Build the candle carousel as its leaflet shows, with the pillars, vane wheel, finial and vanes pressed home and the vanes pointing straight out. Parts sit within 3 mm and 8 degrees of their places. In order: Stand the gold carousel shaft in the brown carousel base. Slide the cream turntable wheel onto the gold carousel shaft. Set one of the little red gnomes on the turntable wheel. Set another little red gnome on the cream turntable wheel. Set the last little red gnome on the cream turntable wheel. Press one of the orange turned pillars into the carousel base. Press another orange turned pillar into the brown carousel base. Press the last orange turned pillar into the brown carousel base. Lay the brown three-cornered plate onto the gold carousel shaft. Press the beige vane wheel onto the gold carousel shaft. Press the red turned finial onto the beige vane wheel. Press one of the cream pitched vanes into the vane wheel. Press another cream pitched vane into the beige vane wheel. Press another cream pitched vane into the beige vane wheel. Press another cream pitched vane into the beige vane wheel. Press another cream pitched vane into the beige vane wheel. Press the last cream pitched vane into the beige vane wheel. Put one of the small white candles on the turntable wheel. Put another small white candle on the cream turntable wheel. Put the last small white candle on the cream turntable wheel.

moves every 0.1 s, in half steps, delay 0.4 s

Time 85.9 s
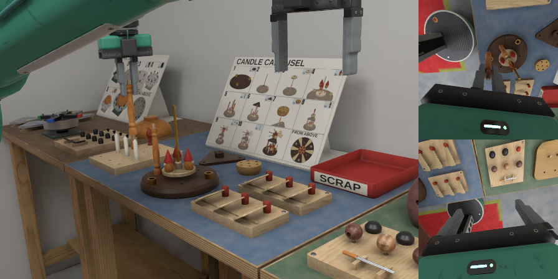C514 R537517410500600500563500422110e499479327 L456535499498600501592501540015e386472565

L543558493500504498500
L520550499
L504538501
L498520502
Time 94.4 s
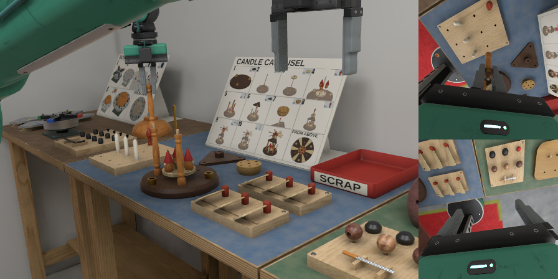C514 R537517411500600500563500422110e499479327 L460540549499600501600501508015e370485575

L564534421500506498500
L547546442500504498500
L530552463500504498500e544524472
L514548484
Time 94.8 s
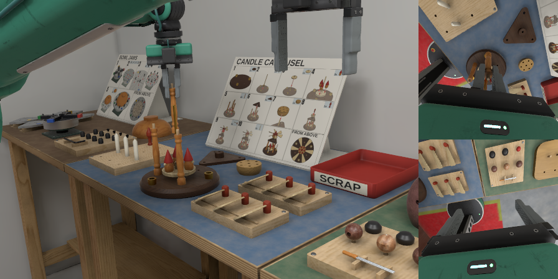C514 R537517410500600500563500422110e499479327 L477541527499600500600501502015e393484565

L501536496
L496520501
hold
hold
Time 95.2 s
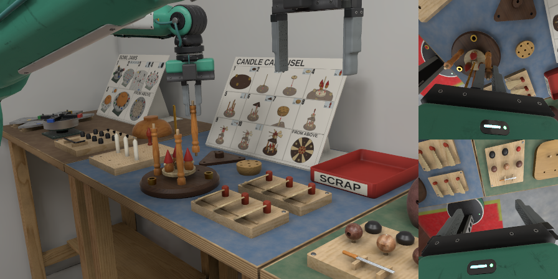C514 R537517410500600500563500422110e499479327 L489551513499600500600501498015e406489557

hold
L496500501
L496502501502500502500
L496506501
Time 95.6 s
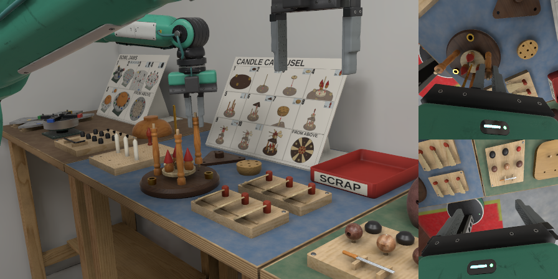C514 R537517411500600500563500422110e499479327 L489557512499600500600501498015e407491556

L496508501
L496510501
L498508500
L498508500
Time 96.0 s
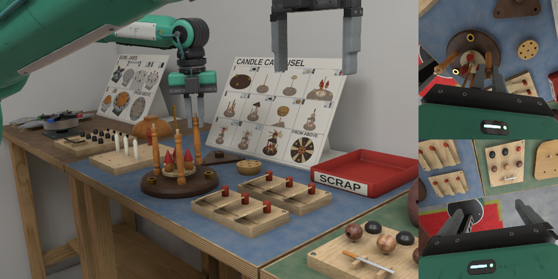C514 R537517410500600500563500422110e499479327 L489557512499600501600501498015e408491556

L496508501
L496510501
L496508501
hold
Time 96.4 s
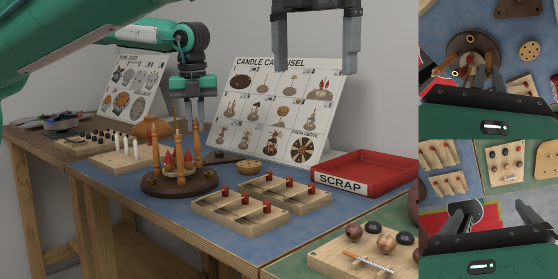C514 R537517410500600500563500422110e499479327 L489559512499600501600501498015e408492556

hold
L498504500
hold
L496508501
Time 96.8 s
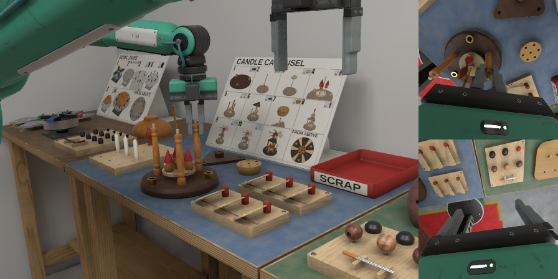C514 R537517410500600500563500422110e499479327 L489561512499600501600501498015e408493556

L496514501
L496518501
hold
L498512500
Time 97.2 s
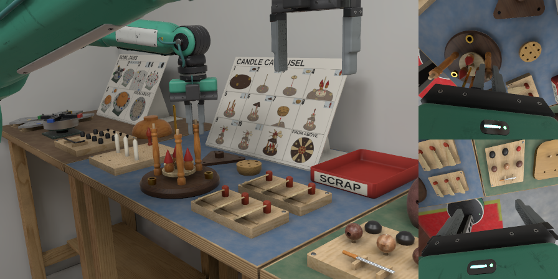C514 R537517410500600500563500422110e499479327 L489561512498600501600502498015e408493556

L498502500
L496498501
hold
hold
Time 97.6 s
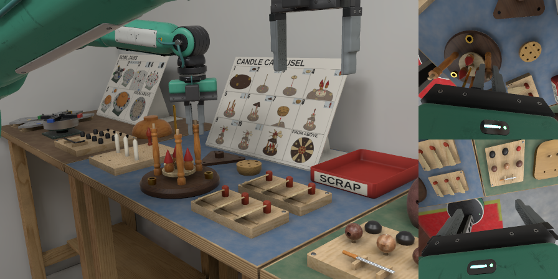C514 R537517410500600500563500422110e499479327 L489561512499600501600501498015e408494556

L496496499500500500517
hold
hold
L498498500
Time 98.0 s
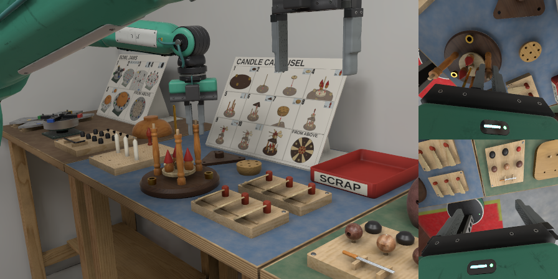C514 R537517411500600500563500422110e499479327 L489561512499600501600501498015e408494556

hold
hold
hold
L498472498500500500513
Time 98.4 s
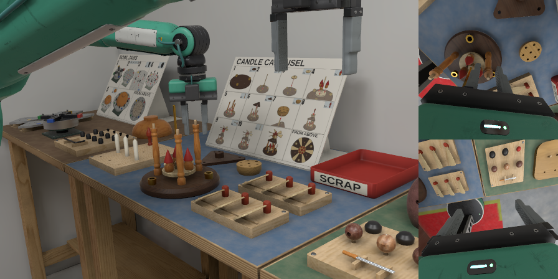C514 R537517410500600500563500422110e499479327 L489561512499600501600501498032e408493556

L498444500
L502430512
L507436529500502500500
L516466558500504500500
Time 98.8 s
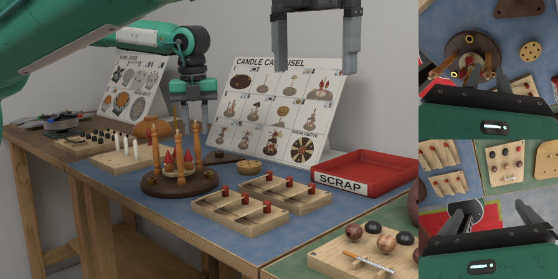C514 R537517410500600500563500422110e499479327 L489561512499600501600501498032e408493556

L524504585500506500500
L529538601500506500500
L529560601500506498500
L525572591500506498500
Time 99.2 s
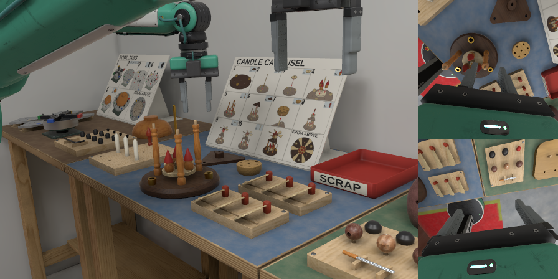C514 R537517410500600500563500422110e499479327 L491547516499600501600501496045e407488556

L521574578
L516570558502504500500
L510564539
L504552522
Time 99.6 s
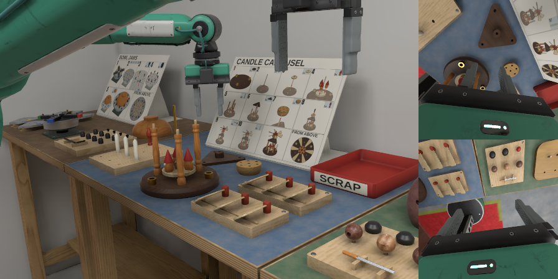C514 R537517411500600500563500422110e499479327 L499557537499600500600501492045e407494557

L500538510
L498520502
hold
hold
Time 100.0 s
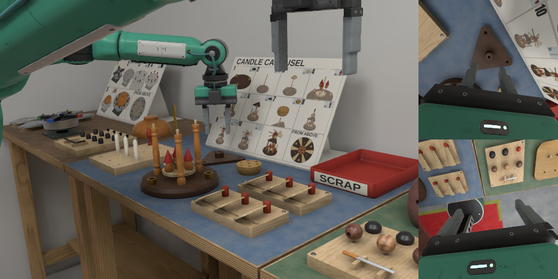C514 R537517410500600500563500422110e499479327 L503572549498600500599502490045e410503555

hold
L496514501500500498500
L496530501
L496538501
L498536500
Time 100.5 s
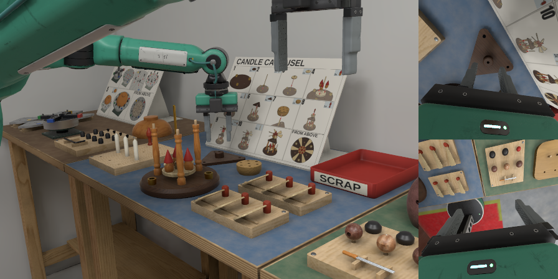C514 R537517410500600500563500422110e499479327 L503576549499600500599502490045e411506555

L498532500
L496524499
L496512499
hold
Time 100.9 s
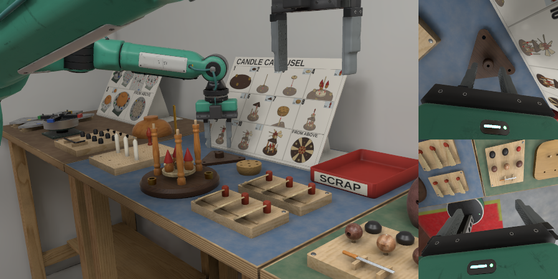C514 R537517411500600500563500422110e499479327 L503582549499600500599501490045e411509555

hold
L498498500500500500460
L498498500500500500460
L498498498500500500463
